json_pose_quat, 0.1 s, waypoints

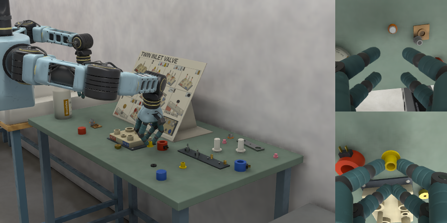R 459 -257 826, 0 24 -97, -100 0 0, 10, tips 19 -13 131, 19 13 131, -19 6 130, -19 -6 130. L 403 198 906, 0 0 -100, 0 -100 0, 26, tips 19 21 131, 19 -21 131, -19 -21 131, -19 21 131. Base. Camera -256 -1619 1354, 49 83 -27, 86 -51 -1
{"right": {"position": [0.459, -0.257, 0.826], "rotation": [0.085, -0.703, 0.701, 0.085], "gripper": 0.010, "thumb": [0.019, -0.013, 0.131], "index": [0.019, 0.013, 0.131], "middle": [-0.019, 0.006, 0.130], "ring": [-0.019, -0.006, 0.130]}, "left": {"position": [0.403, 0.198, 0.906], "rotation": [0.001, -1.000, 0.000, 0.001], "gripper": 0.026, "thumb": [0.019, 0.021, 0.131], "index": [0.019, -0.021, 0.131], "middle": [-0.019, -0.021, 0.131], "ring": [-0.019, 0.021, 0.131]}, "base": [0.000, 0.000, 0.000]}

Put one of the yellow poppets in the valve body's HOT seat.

{"right": {"position": [0.459, -0.258, 0.828], "rotation": [0.083, -0.701, 0.703, 0.086], "gripper": 0.000, "thumb": [0.019, -0.008, 0.129], "index": [0.019, 0.005, 0.128], "middle": [-0.019, 0.001, 0.127], "ring": [-0.019, 0.000, 0.128]}, "left": {"gripper": 0.025}}
